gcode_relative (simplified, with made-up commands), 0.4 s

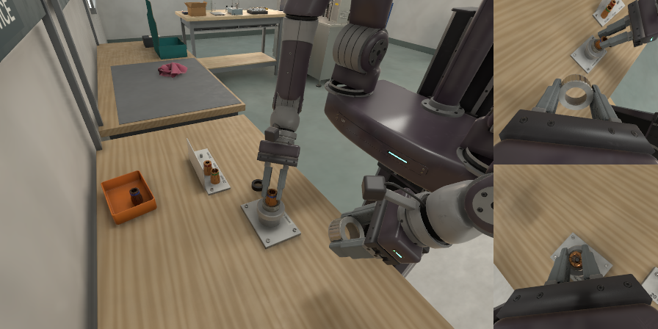R 363 -53 107, 39 49 -78, 78 -62 0, 25. L 332 146 177, 19 -57 -80, -81 -55 20, 54. Base. Camera 610 321 539, -34 -71 -61, -91 41 2

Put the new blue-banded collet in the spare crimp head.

T1 G91 G1 X0.0 Y-0.7 Z2.2 A0.0 B0.0 C0.0 S43.7
T2 G91 G1 X0.0 Y0.0 Z0.0 A0.0 B0.0 C0.0 S44.4
